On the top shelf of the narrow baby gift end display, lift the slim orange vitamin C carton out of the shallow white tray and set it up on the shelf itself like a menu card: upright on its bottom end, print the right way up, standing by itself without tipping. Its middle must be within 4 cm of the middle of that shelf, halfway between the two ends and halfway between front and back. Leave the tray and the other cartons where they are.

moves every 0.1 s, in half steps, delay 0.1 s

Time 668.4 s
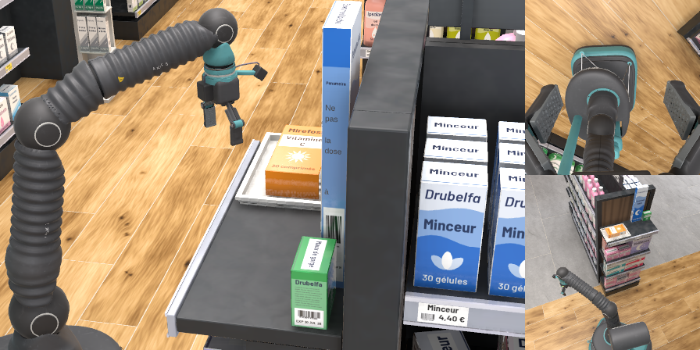C528 R477699664500600500554500416096e394674628

hold
R500494500
R500482500e500482500
R500466500e500464500
R500452500e500456500
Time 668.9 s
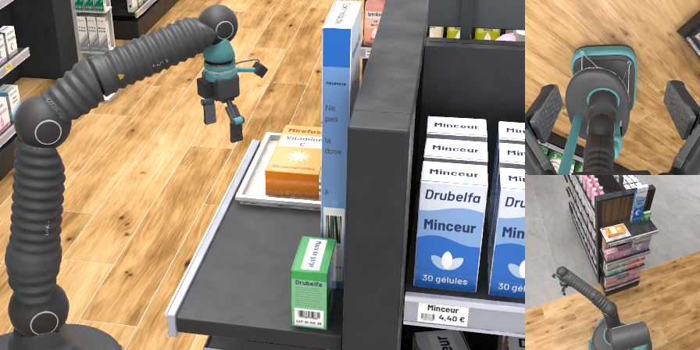C528 R477695664500600500554500416096e394670628

R500448500e503458501
R500452500e503458501
R500458500e500458500
R500460500e500458500
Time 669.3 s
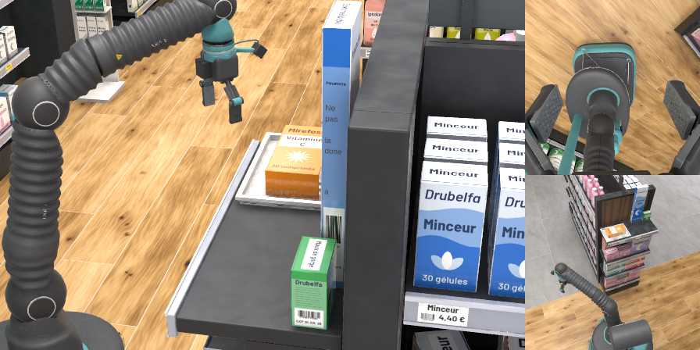C528 R477686664500600500554500416096e394664628

R500460500e500458500
R500468500e497458499
R500482500e495468498
hold
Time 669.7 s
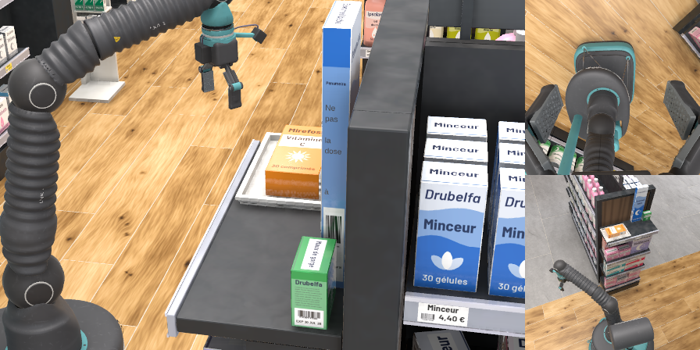C528 R477678664500600500554500416096e394655628

hold
hold
hold
R503496486496498499500
R509492467489494500500
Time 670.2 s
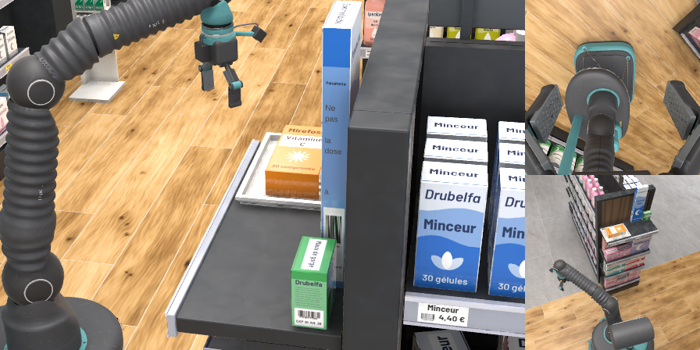C528 R477678664500600500554500416096e394653628

R515488446481490500500
R521482429475484501500
R526476408468482501500
R532472393463480503500
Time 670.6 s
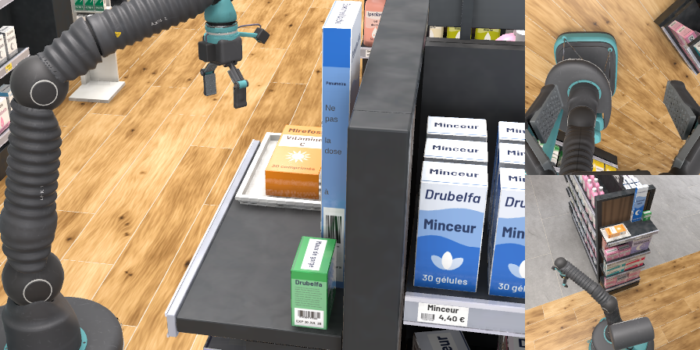C528 R480675651501599485562488422096e397653628

R535468383459478504500
R536464383458478507500
R536462383457480509500
R535458383455480512500
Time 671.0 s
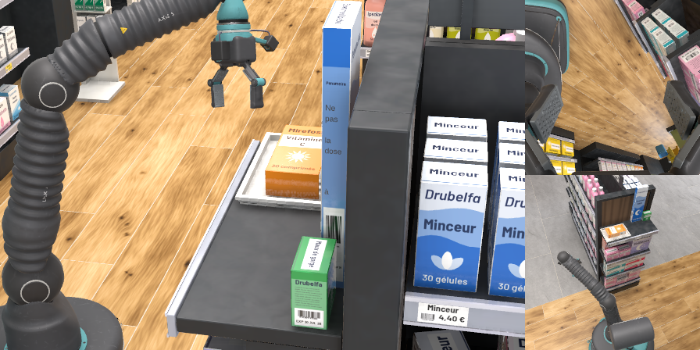C528 R487669630502592462572473436096e401654628

R535454385457482516500
R536450387458484519500
R539448388457488522500
R537444389456490524500
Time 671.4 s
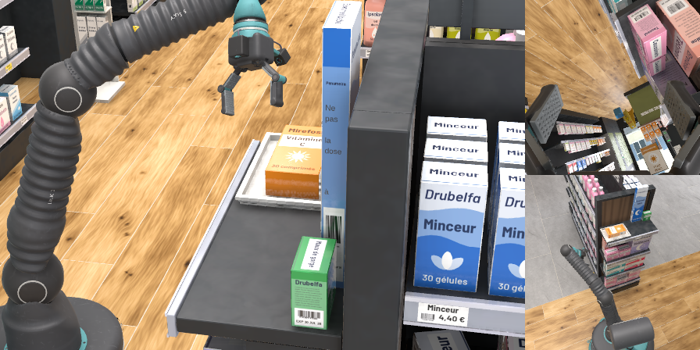C528 R494660606499578437583466456096e410656627

R537442391455492529500
R537440391456494531500
R538440393458496532500
R536440394458496532500
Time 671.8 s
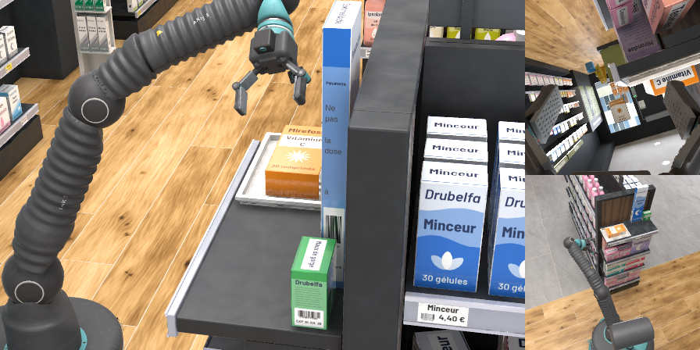C528 R502648583490554417592472471096e423662625

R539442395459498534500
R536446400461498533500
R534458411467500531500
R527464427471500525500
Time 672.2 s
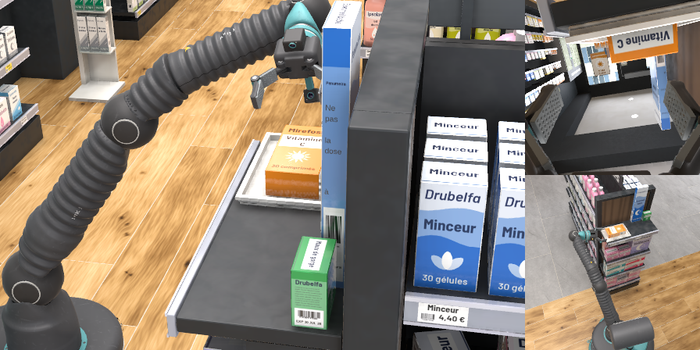C528 R510635559481523405597490478096e441672617

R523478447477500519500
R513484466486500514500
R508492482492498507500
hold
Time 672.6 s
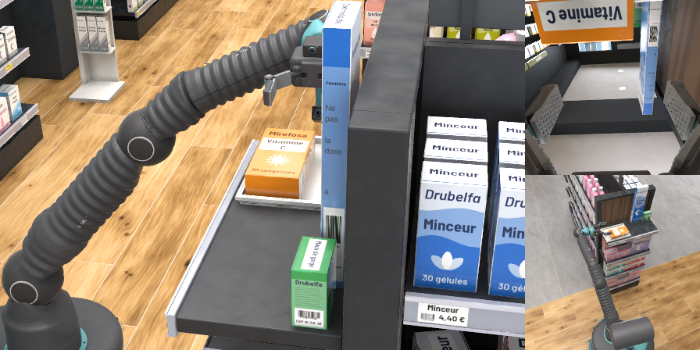C528 R514631549478509403598499478096e445676614

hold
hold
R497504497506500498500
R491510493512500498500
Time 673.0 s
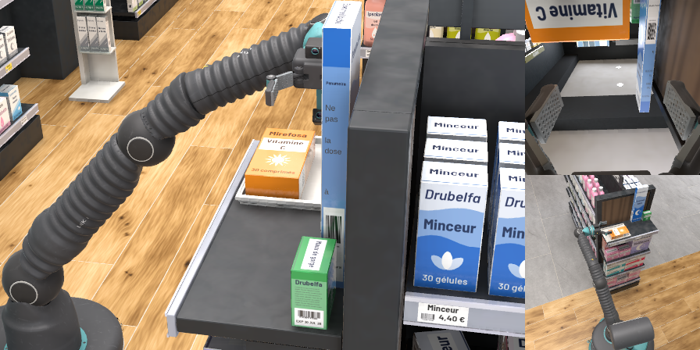C528 R514630548479508403598500479096e444675614

R483520489520500497500
R478524485526498495500
R474530482530498494500
R475534479531498493500
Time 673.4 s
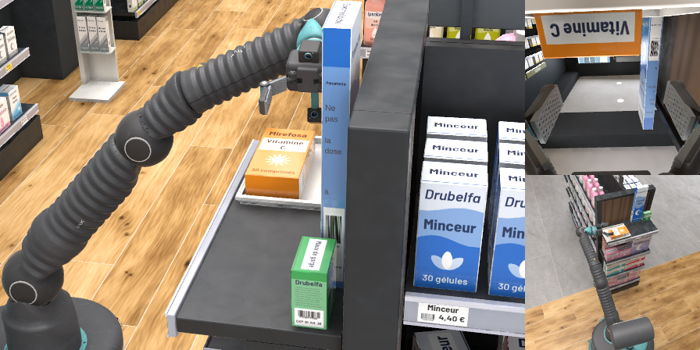C528 R511635545480523405598500479096e442674611

R482536479531500493500
R487536481528500494500
R495534485519500495500
R494522489513500495500
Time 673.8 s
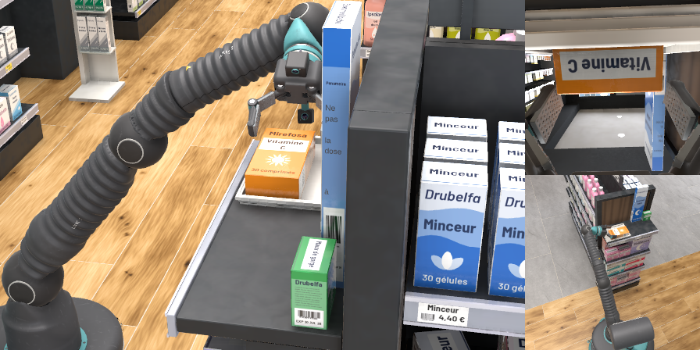C528 R508642541482542411598501480096e441674608

R500514494
hold
hold
R498500501500500500473
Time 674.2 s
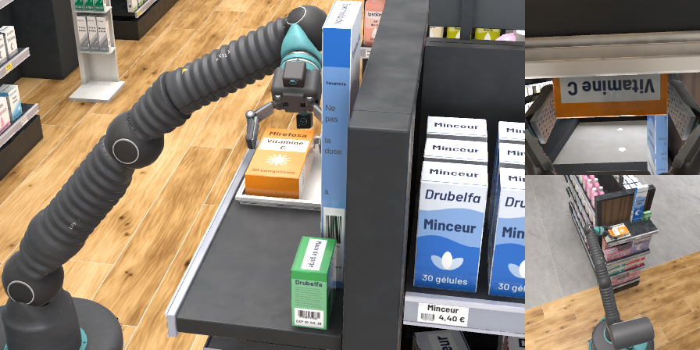C528 R507645540482547414598500480096e440673607

hold
hold
hold
hold
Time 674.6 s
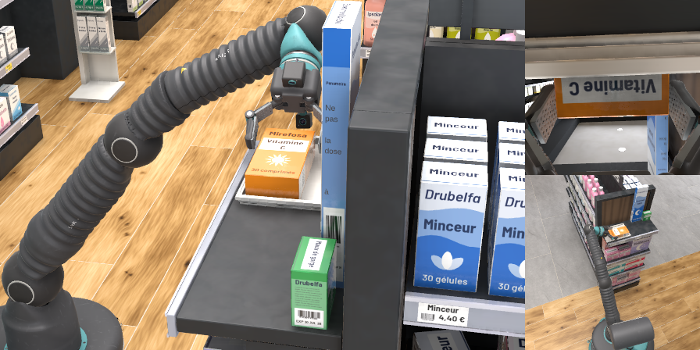C528 R507645540482547414598500480096e440672607

hold
hold
hold
R500496500
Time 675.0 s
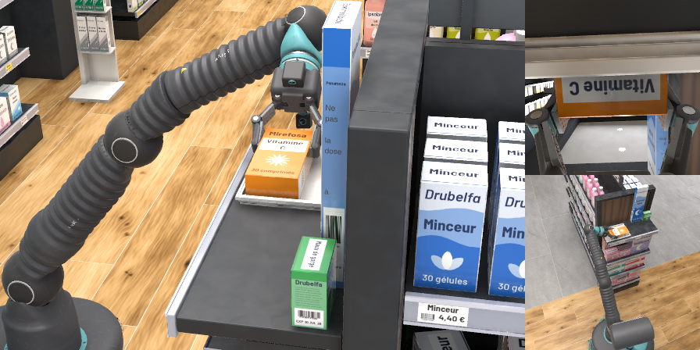C528 R507645540482547414598500480074e440672607

R500484500492500503495
R500470500484500504500
R500462500481500505500
R499464498482500504500
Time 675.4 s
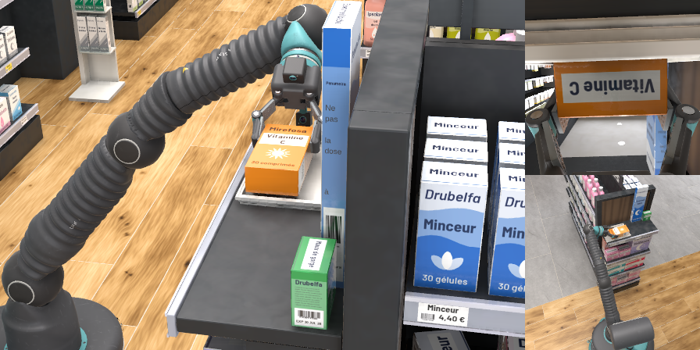C528 R507642540482542411598500480074e441673608

R499478498488500502500
hold
R500498500
hold
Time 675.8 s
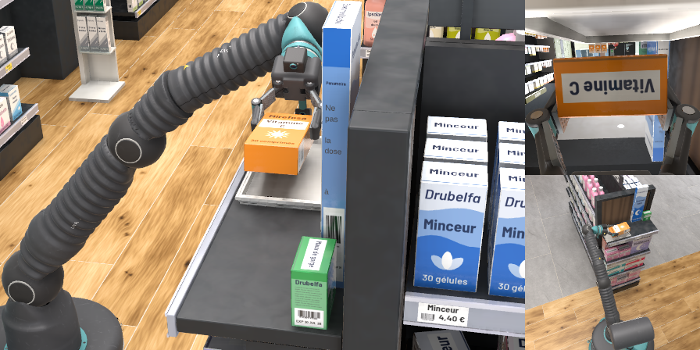C528 R507637540481534408598500480074e441673608

hold
hold
R491494499502502493500
R479488495505502483500
R462482490508506474500
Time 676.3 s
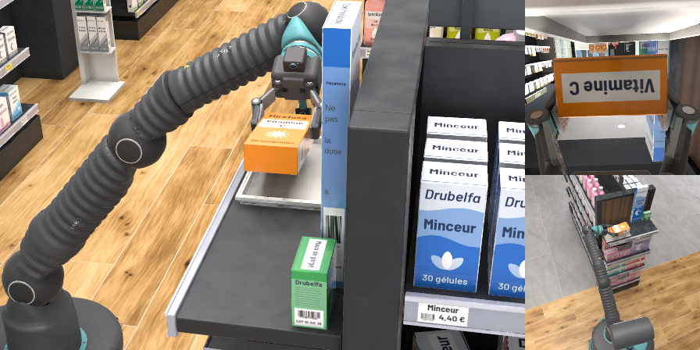C528 R506636539482536408598497479074e440672608

R450482486513508466500
R441486483519512457500
R431490478522516450500
R432496476525520446500
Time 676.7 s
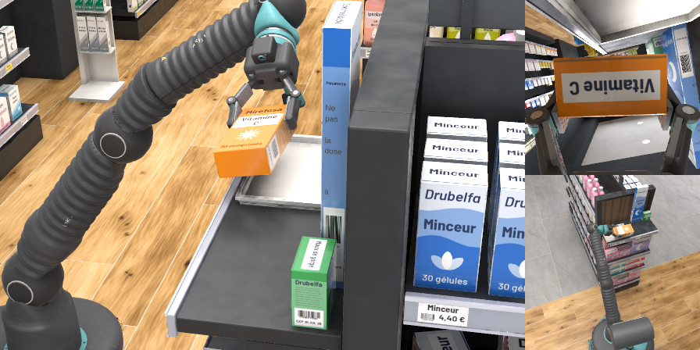C528 R497633536486547413593477472074e434669606

R434500475528522447500
R440504475528522447500
R444502473528522447500
R448502474530520449500
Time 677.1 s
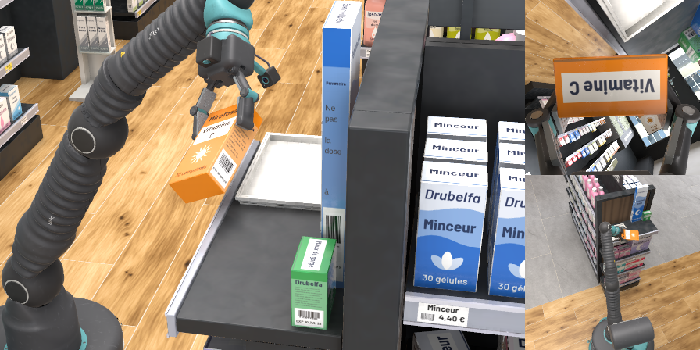C528 R483634531496567426573451452074e424664601

R456506471530520449500
R458502471532520448500
R462502471533520450500
R468502469536518451500
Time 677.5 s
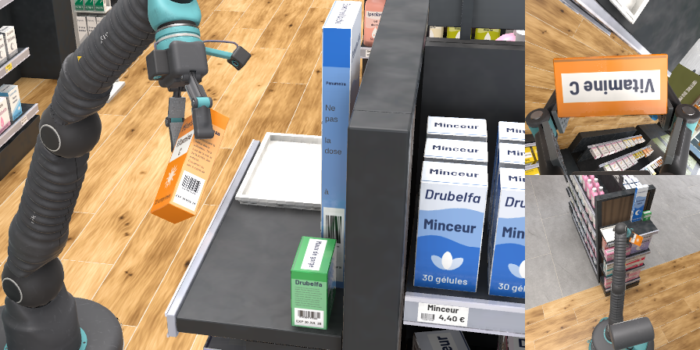C528 R472634524518581445538442428074e412661594

R470498468536516451500
R471498466536516451500
R471496468536516451500
R476494468537516450500
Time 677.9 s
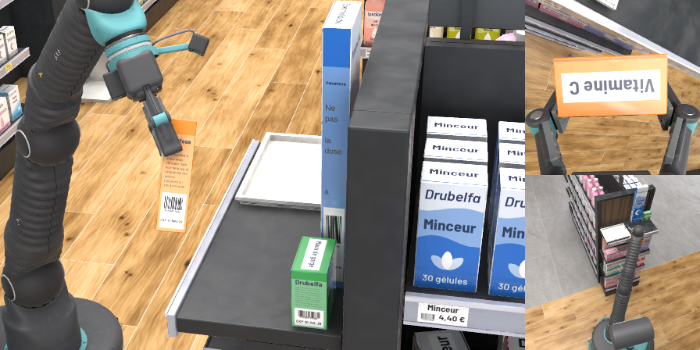C528 R466634518539584461513453413074e405661588

R478494468537516450500
R478494470534516452500
R482494473531514455500
R487496477525512463500
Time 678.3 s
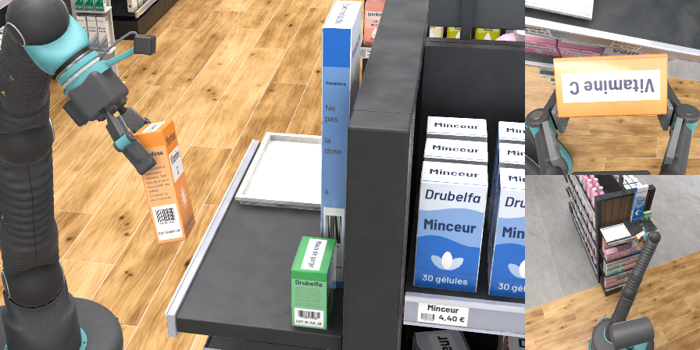C528 R461633511564573476489479403074e395659587

R493498481520508472500
R505500485514506480500
R517502488508504487500
R528500490502502487500
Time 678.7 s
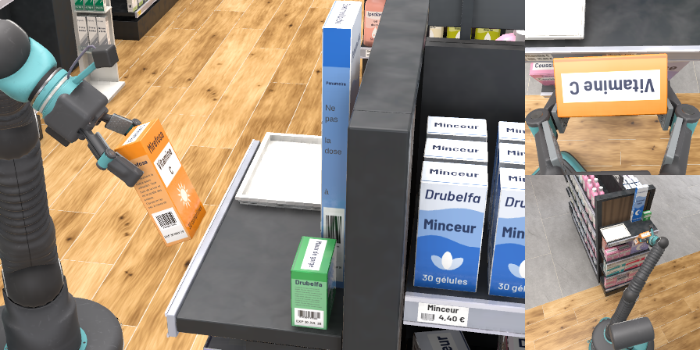C528 R461633506578560482479499402074e390658588

R531494493496500484500
R532488495494500477500
R533486492494500470500
R531484493493500469500
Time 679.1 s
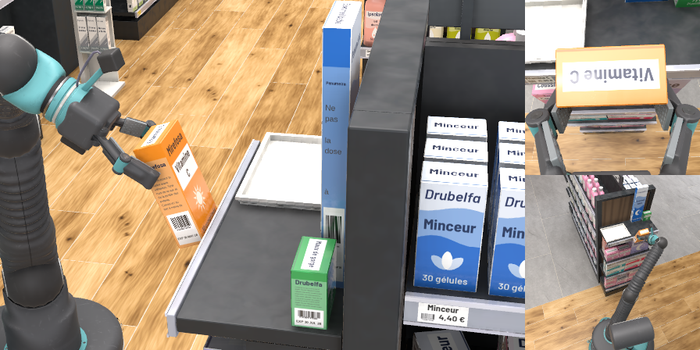C528 R466632505584552482479500402074e390657590

R531486493493500469500
R526490495495500474500
R518494496496500482500
R510496498497500491500
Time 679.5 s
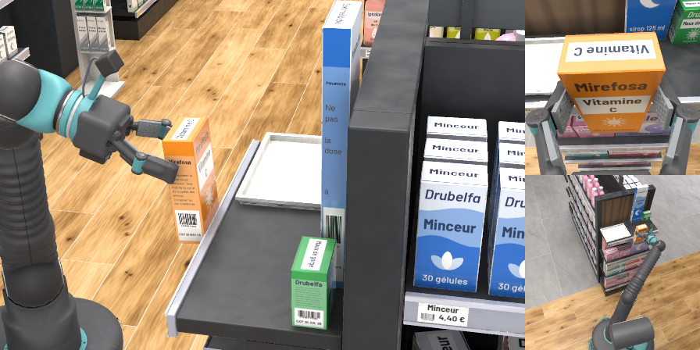C528 R473629503592532480479500402074e388655595

R504498499498500494500
hold
R500500500
R500498500
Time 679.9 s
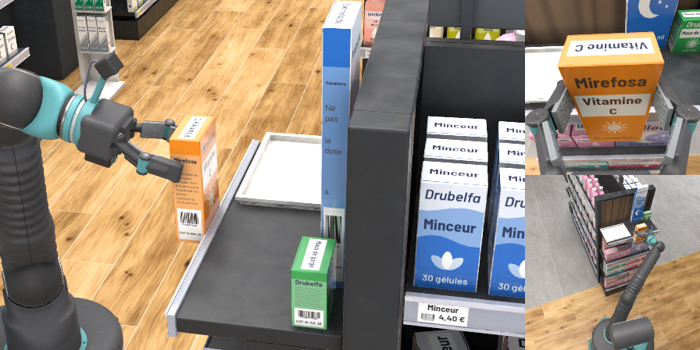C528 R474629503594528480479500402074e388655596

R498488501
R496474501
R494464502
R496462499499500498500
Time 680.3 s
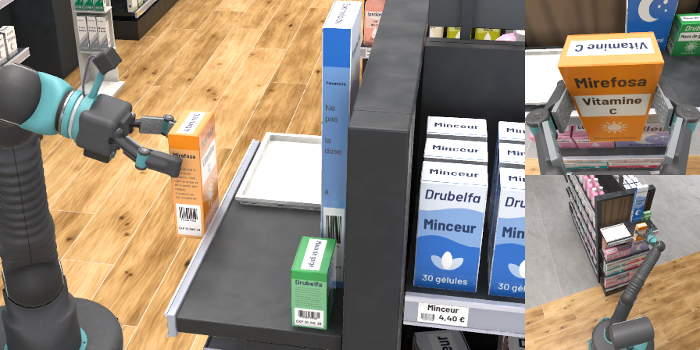C528 R473626503594528480479500402074e388655595

R508472497
R525484493
R547496489
R564500488
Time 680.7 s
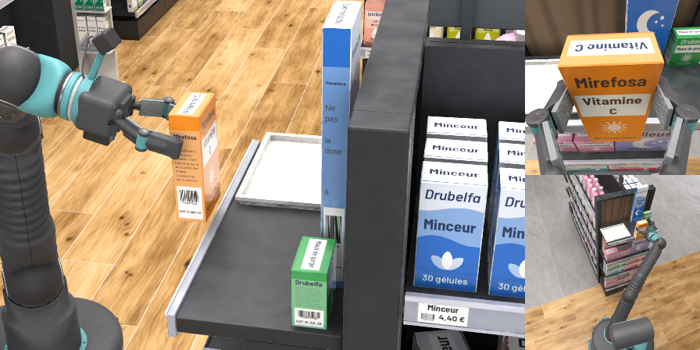C528 R475621503594527480479500402074e391657590

R577502483
R582502481
R575504484
R564506488
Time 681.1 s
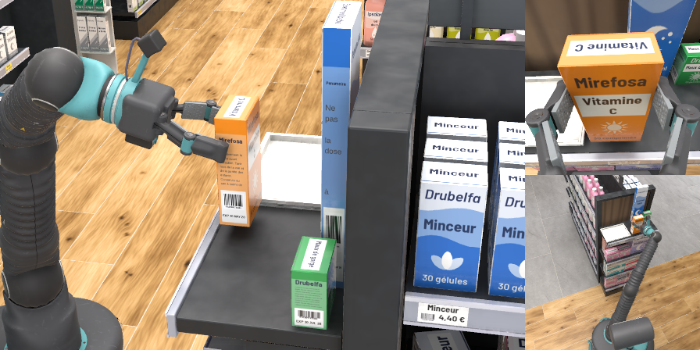C528 R490621499594527480479500402074e400662580

R548512491
R537520491
R520520497
R509520497
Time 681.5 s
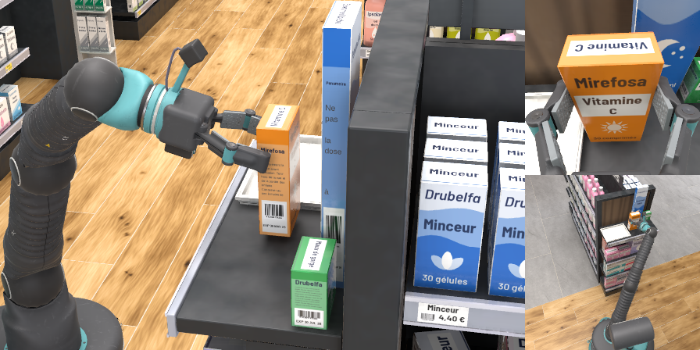C528 R502624497594527480479500402074e407667574

hold
R500504500
hold
hold
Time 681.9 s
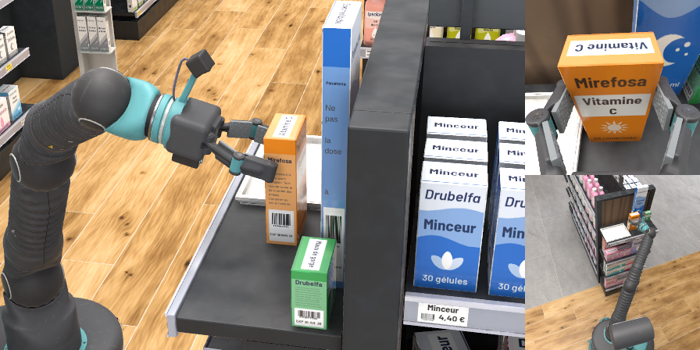C528 R503626497594527480479500402074e406666576

R500500500500500500522
hold
hold
hold
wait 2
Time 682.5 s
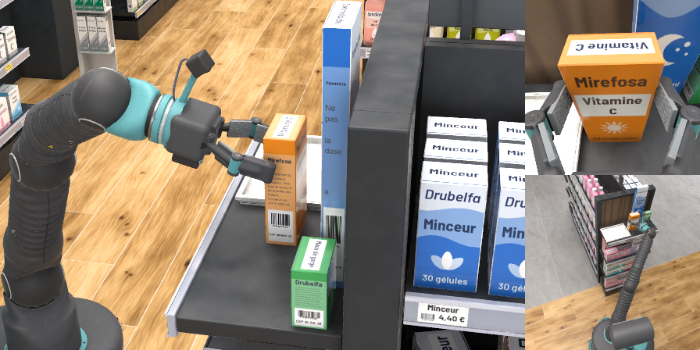C528 R503626497594527480479500402085e406666576

R498500501
R484498504
R467494508
R443490514
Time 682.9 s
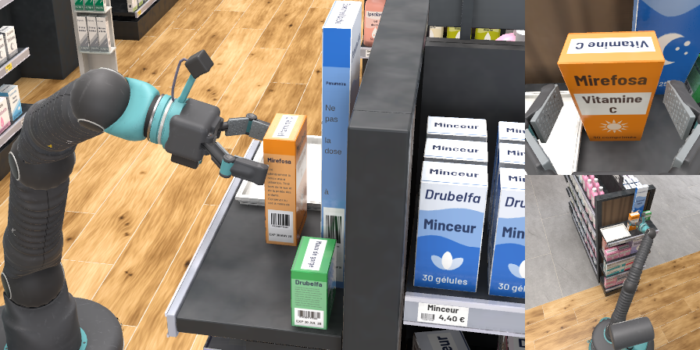C528 R501626497594526479479500402096e404664578

R428488518
R420486520
R425488516
R443492512
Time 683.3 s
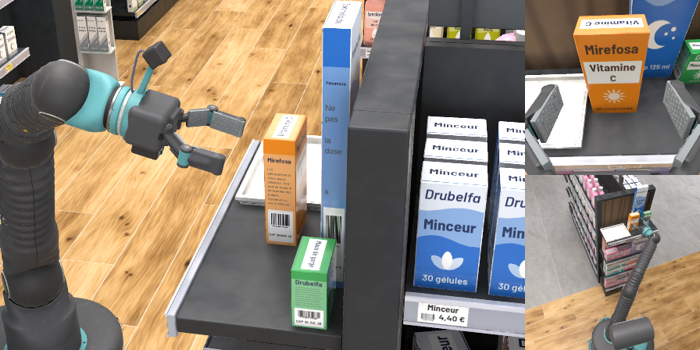C528 R488624500594526479479500402096e396659586

R461494510
R481498505
hold
hold
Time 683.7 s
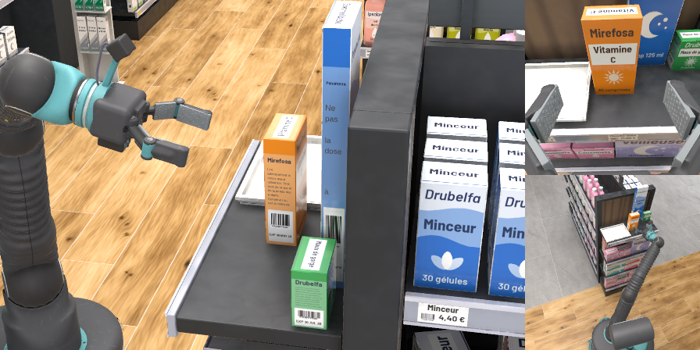C528 R478622502594526479479500402096e391657590

hold
hold
hold
hold
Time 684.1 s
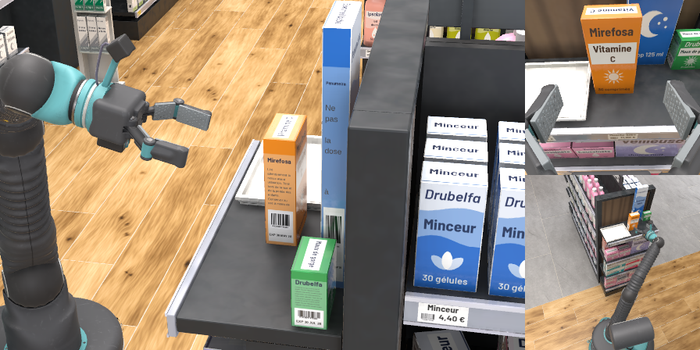C528 R478623502594526480479500402096e391657590

hold
hold
hold
hold
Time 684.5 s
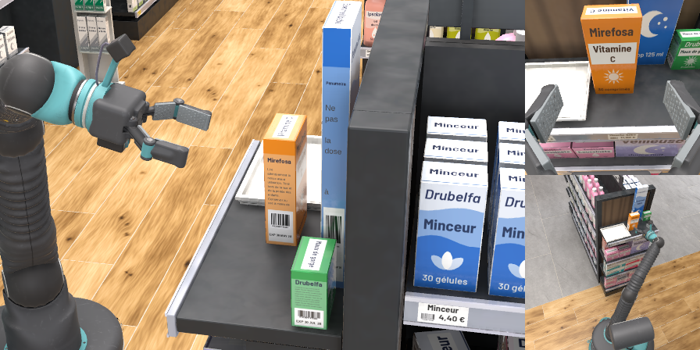C528 R478623502594526479479500402096e391657590

done
